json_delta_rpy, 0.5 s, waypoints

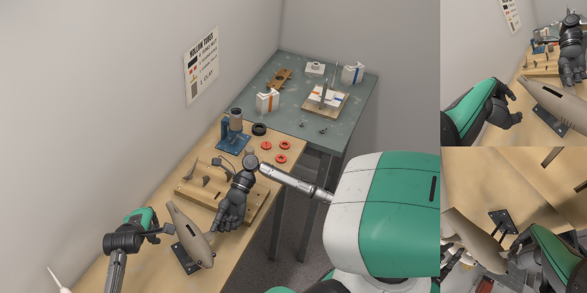R 456 78 93, -46 88 7, 0 8 -100, 0, tips 14 38 125, 16 58 125, 7 45 62, -10 43 56, -22 42 51. L 510 224 137, 3 -29 -96, -89 42 -16, 16, tips 15 -25 124, 16 -69 126, 6 -43 74, -10 -40 66, -22 -39 59. Base. Camera -103 437 1056, 59 -41 -69, -57 -82 -1

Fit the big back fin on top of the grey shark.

{"right": {"position": {"x": -1.2, "y": -16.7, "z": -4.8}, "rotation": {"roll": -0.7, "pitch": -0.1, "yaw": 0.0}, "grip": 0.10, "thumb": {"thumb_x": 0.5, "thumb_y": -8.6, "thumb_z": -0.1}, "index": {"index_x": -0.9, "index_y": 7.4, "index_z": -0.2}, "middle": {"middle_x": 0.0, "middle_y": -1.3, "middle_z": 8.8}, "ring": {"ring_x": 0.1, "ring_y": -2.5, "ring_z": 7.6}, "little": {"little_x": 1.1, "little_y": -2.4, "little_z": 6.3}}, "left": {"position": {"x": 48.1, "y": -58.4, "z": 47.6}, "rotation": {"roll": -4.5, "pitch": 9.5, "yaw": 11.1}, "grip": 0.16, "thumb": {"thumb_x": 0.2, "thumb_y": -0.5, "thumb_z": 0.0}, "index": {"index_x": -0.1, "index_y": 0.1, "index_z": 0.0}, "middle": {"middle_x": 0.5, "middle_y": -0.1, "middle_z": 0.1}, "ring": {"ring_x": 0.0, "ring_y": -0.4, "ring_z": -0.6}, "little": {"little_x": 0.3, "little_y": 0.1, "little_z": 0.0}}}
